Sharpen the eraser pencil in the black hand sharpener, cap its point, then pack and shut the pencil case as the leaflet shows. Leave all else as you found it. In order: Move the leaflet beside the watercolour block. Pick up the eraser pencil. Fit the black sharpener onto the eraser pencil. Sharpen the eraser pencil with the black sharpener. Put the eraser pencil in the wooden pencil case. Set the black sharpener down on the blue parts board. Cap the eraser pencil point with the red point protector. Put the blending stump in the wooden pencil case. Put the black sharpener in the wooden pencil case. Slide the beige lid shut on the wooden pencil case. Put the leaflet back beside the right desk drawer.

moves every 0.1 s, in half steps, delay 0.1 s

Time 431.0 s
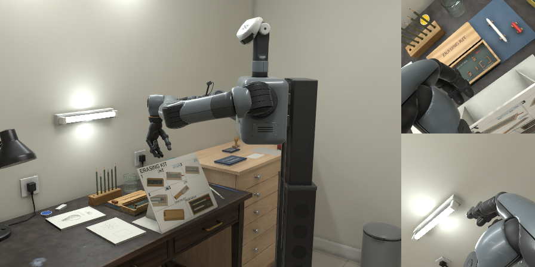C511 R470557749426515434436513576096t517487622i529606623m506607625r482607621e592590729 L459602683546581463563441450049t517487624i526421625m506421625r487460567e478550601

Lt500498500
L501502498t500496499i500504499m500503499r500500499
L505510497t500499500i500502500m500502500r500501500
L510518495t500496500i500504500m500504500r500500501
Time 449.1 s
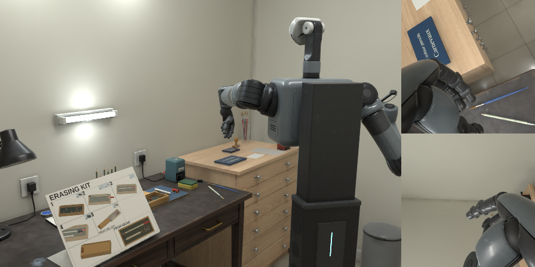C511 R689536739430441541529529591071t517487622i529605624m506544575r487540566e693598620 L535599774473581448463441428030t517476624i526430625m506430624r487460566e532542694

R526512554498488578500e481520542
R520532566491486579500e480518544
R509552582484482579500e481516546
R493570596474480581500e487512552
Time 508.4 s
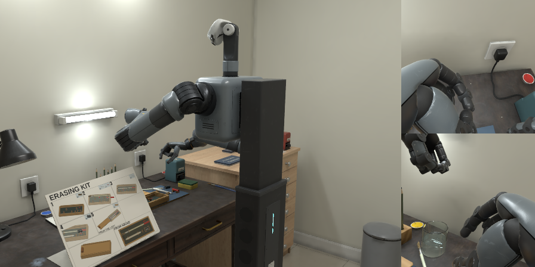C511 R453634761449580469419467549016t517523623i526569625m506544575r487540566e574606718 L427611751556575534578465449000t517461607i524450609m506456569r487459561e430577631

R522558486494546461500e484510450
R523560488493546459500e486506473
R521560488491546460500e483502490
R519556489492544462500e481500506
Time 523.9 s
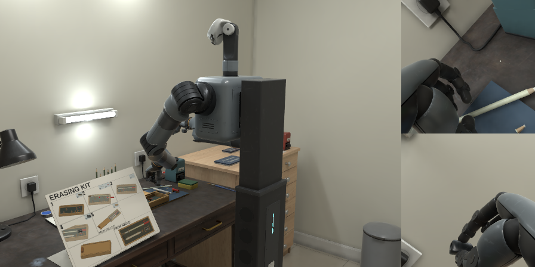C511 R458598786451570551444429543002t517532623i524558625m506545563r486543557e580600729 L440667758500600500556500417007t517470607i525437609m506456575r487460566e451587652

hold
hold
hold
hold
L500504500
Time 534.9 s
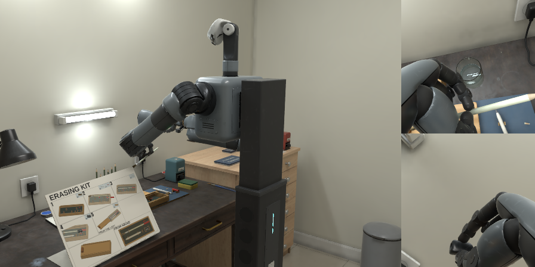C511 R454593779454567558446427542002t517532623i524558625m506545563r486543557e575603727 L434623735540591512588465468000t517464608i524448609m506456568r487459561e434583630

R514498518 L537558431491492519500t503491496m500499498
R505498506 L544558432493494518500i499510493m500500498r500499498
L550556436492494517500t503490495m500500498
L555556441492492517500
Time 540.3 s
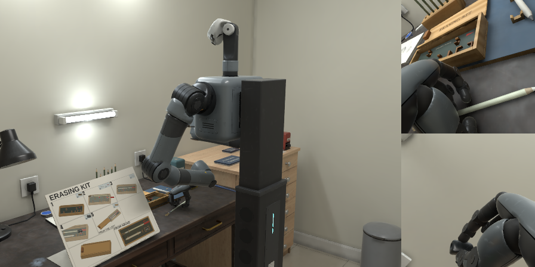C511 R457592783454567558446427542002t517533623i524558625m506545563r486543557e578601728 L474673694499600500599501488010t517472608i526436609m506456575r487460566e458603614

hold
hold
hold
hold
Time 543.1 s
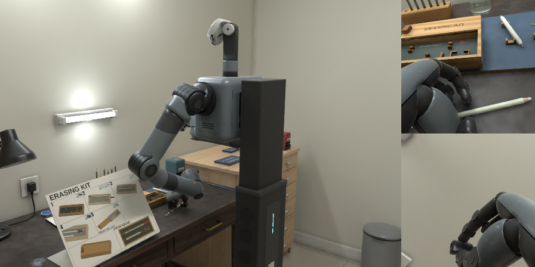C511 R457592783454567558446427542002t517533623i524558625m506545563r486543557e578601728 L474673695518591538596493473010t517472608i526436609m506456575r487460566e449596597

L500510500
L500510500
L500500500
hold
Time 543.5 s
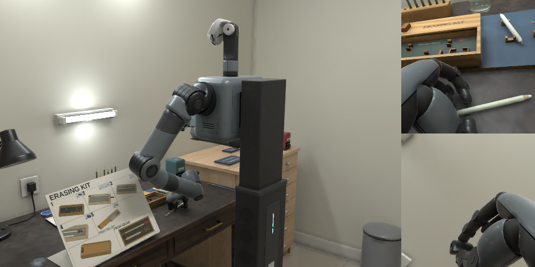C511 R458592783454567558446427541002t517533623i524558625m506545563r486543557e578601728 L474674695518591538596493473010t518472607i526436609m506456575r487460566e450596597

hold
hold
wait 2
Lt500496500i500504500
Li500505500
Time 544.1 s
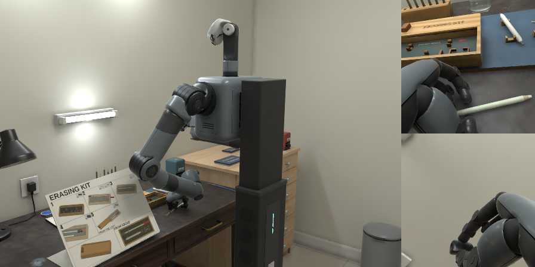C511 R457592783454567558446427542002t517533623i524558625m506545563r486543557e578601728 L474674695518591538596493473010t518472607i526436609m506456575r487460566e450596597

L499500498t500496500i500505500
Li499505500
Li499505500
Lt499498500i499505500
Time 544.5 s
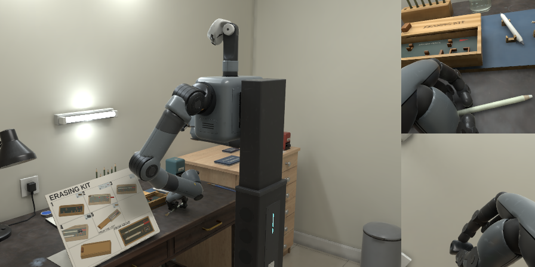C511 R457592783454567558446427542002t517533623i524558625m506545563r486543557e578601728 L474674695518591538596493473002t518468607i525442609m506456575r487460566e450596597

Lt499497500i499505500
Lt499496500i499505500
Lt500496501
Lt500499499i500502498
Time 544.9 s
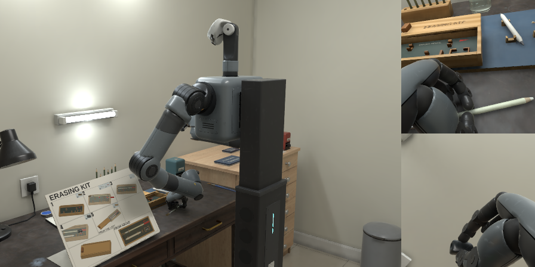C511 R457592783454567558446427542002t517533623i524558625m506545563r486543557e578601728 L474673695518591538596493473000t517465607i524448610m506456575r487460566e450596597

Lt501497498i500503497m500500498r500500498
Rt505515495i499485494 Lt501496498i500505497m500500497r500500497
Lm500500497
Lt501495498i500506497m500500497r500500497
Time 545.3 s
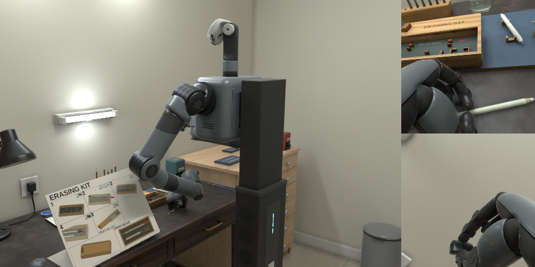C511 R457592783454567558446427542002t517533623i524558625m506545563r486543557e578601728 L474674695518591538596493473000t517465607i524448609m506456573r487460564e450596597

Lt501494498m500500497
L501498502t501493498i500507496m500500497r500500497
L501492502m500500497
L500478500m500500497r500499497
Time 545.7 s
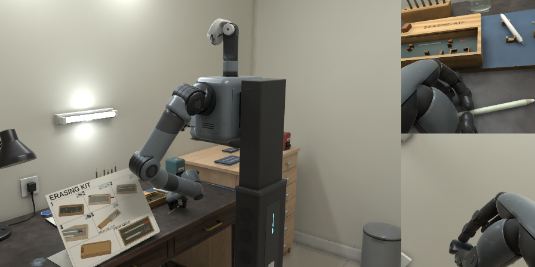C511 R457592783454567558446427542002t518532623i524558625m506545563r486543557e578601728 L474673695518591538596493473000t517465607i524448610m506456569r487460561e450596597

L500458500t501495498i500506496m500500497
L495444504m500500497r500499498
L482434514500502496500m500499498r500499498e471478498
L467426528503506492500m500499498e457468502
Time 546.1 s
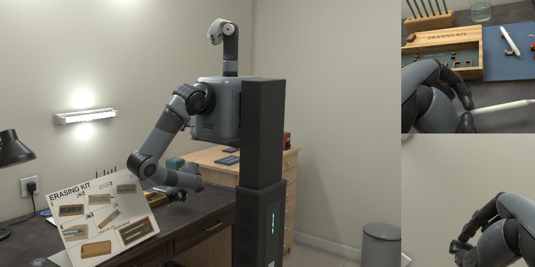C511 R457592783454567558446427541002t518532623i524558625m506545563r486543557e578601728 L473663696518591538596492473000t517465608i524448610m506456565r487458558e448595595

L453424543504508489500r500499499e452460506
L441424550504508485500e450456511
L440422553504510485500e449452514
Rt503515495 L440424553505510487500e453452517
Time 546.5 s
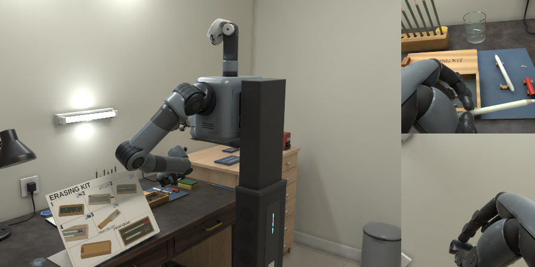C511 R457593783454567558446427542002t518532623i524558625m506545563r486543557e578601728 L463646705529587540593484467000t517465608i524448610m506455563r486457557e438586596

L439426556505510487500e455450522
L443432558505510487500e459452527
L444438562503508488500t501494497i499507495
L447446563503508488500
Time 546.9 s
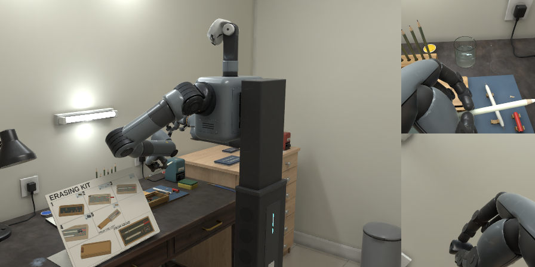C511 R457592783454567558446427541002t518533623i524558625m506545563r486543557e578601728 L451631718540582540588477459000t517465608i524448610m506455563r486457557e428576601

L451450566503508488500
R499500498 L450456570504506489500t501493497i499508495e476466550
R491498491498498501500 L452460574505506491500t501491496i499509494
R484498483 L455464575502506490500t502490495i499510493
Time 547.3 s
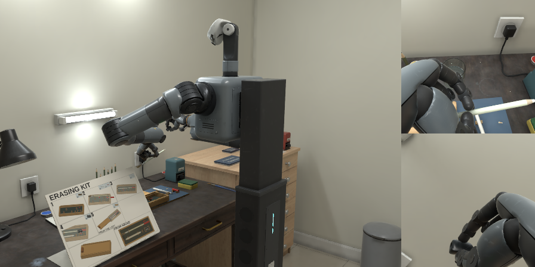C511 R457592783454567558446427542002t518533623i524558625m506545563r486543557e578601728 L440620733550577539583470453000t517465608i524448610m506455563r486457557e422568611

R477498477496496500500 L455466575502506490500t502489495i499512492
R473500473495494498500 L457470570505506491500
R472500471496496500500 L463474560504504494500t502488494
R473502473496496500500 L472478545502504495500e500480544
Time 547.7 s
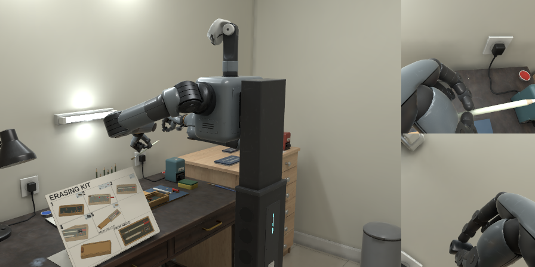C511 R452592778452569554444428542002t518533623i524558625m506545563r486543557e574602729 L431613749557572538578466448000t517465608i524448610m506455563r486457557e421563624

R478506475 L486488524e500486524
R481508478
R487508482 Lt502491496i499510493
R492504488t502515495 Lt501494497i499507495r500500499
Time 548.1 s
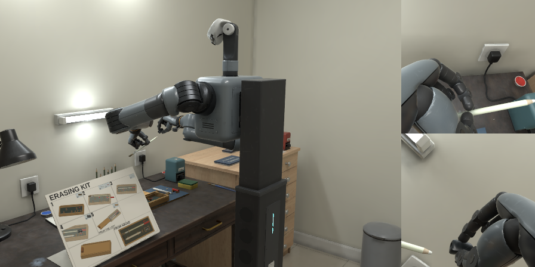C511 R447594772452570553444429542002t518533623i524558625m506545563r486543557e570603727 L429611753559571538577464447000t517465608i524448610m506455563r486457557e421560630

Lt501495498
hold
hold
R500500500
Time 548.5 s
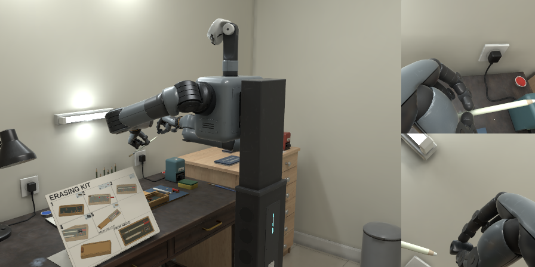C511 R446594771452570553444429542002t516533623i524558625m506545563r486543557e569604726 L429611753559571538577465447000t517465608i524448610m506455563r486457556e421560630

hold
L500500500502498499500
hold
L500498500503500497500
L500498500503500497500
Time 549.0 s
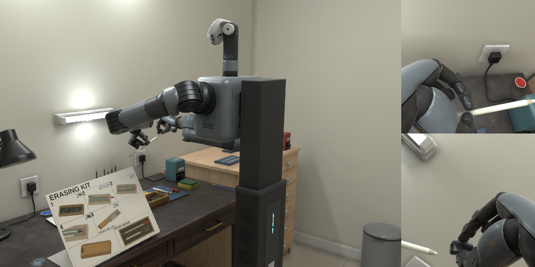C511 R446594771452570553444429542002t516533623i524558625m506545563r486543557e569604726 L429611753559571539577465447000t517465608i524448610m506455563r486457556e421561630

L499500498503498497500
L502498499505498496500
L502498499505498496500
L500498500503498497500
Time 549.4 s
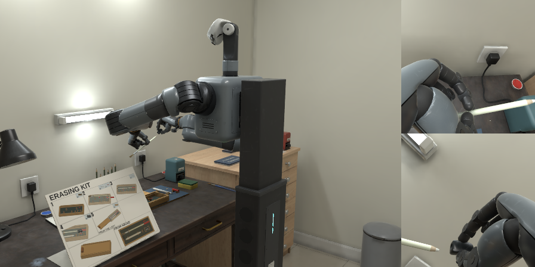C511 R446594771452570553444429542002t516533623i524558625m506545563r486543557e569604726 L429610753561567542577464447000t517465608i524448610m506455563r486457556e421562629

L500498500501500497500
L500500500501500497500
hold
hold
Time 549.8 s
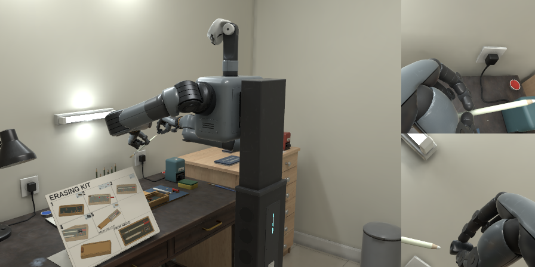C511 R446594771452570553444429542002t516533623i524558625m506545563r486543557e569604726 L429610753562566543576463447000t517465608i524448610m506455563r486457556e421562628

hold
R499502498t505515495
R497506499497498503500
R496508500
R496510500496498502500
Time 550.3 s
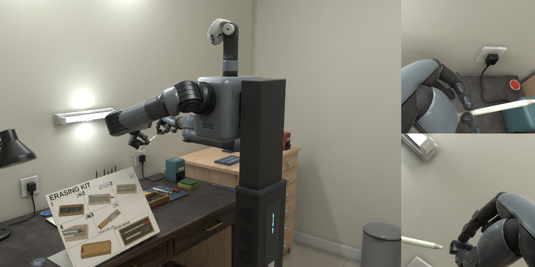C511 R446595771450570551444429543002t517533623i524558625m506545563r486543557e569604726 L429610753562566543576463447000t517465608i524448610m506455563r486457556e421562628

R497508497496498502500
R497508497497500503500
R496506495497500503500
R495504494
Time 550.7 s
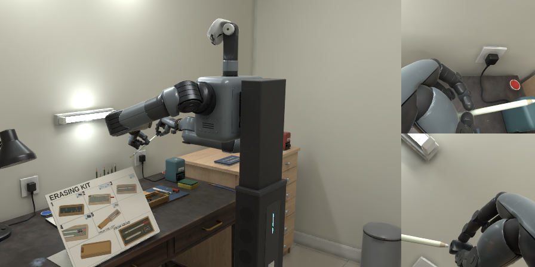C511 R445597771449570550445429544002t517533623i524558625m506545563r486543557e569604725 L429610753562566543576463447000t517465608i524448610m506455563r486457556e421562628

R495504494e498500505
R493504494
R493506494 L500498500
R494504492
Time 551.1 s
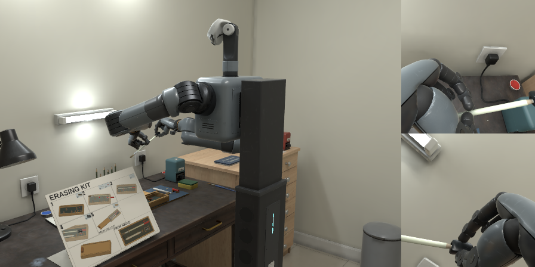C511 R443598769448570549445429544002t517533623i524558625m506545563r486543557e568605725 L429610753562566543576463447000t517465608i524448610m506455563r486457556e421562628

R496504491
R494504492
R495504494
R495504494
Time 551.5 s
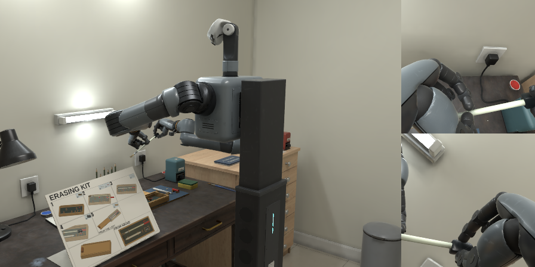C511 R442599768448570549445429544002t517533623i524558625m506545563r486543557e567605724 L429610753562566543576463447000t517465608i524448610m506455563r486457556e421562628

R494504492
R494504492
R495504494 Lt502494497
R500498500 L500500500t502493497i499508495r500500501
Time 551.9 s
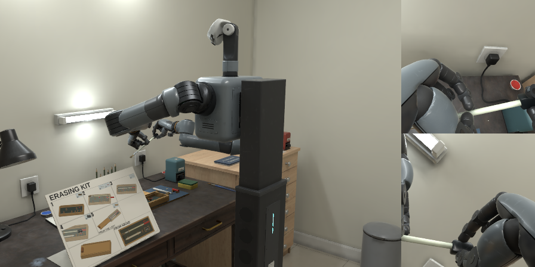C511 R441600766448570549446429544002t517533623i524558625m506545563r486543557e566606723 L428610753562566543576463447000t517465608i524448610m506455563r486457556e421562628

R503498501 Lt503492496i500509494
hold
hold
hold
